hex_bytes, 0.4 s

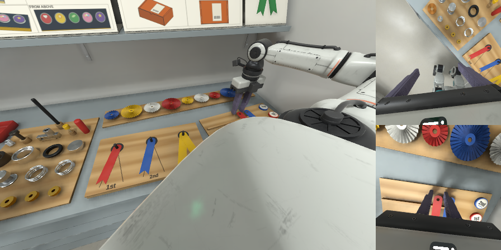R 243 387 475, 0 100 0, 93 0 36, 34. L -367 167 -43, 0 100 0, 35 0 94, 128. Base. Head -52 46. Camera 414, 0 72 70, 100 0 0

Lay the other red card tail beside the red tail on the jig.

6FD806808800800800BAF800800800800800800000800800800800800
